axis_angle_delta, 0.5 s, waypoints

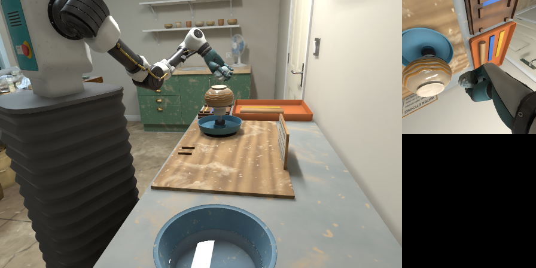R 558 -290 243, -20 -91 -37, 66 16 -74, 0, tips 15 48 120, 23 58 125, 4 57 125, -12 53 121, -27 55 109. Base. Camera -405 -890 412, 73 58 -36, 60 -80 -5

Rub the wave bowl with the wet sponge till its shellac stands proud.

position: -2.9 -0.8 3.4; rotation: -0.80 -0.19 -0.56 33.6; thumb: 0.3 1.8 -0.9; index: -0.3 -1.7 -0.7; middle: 0.0 -0.8 -0.4; ring: 0.0 0.0 0.0
base: 0.0 0.0 0.0
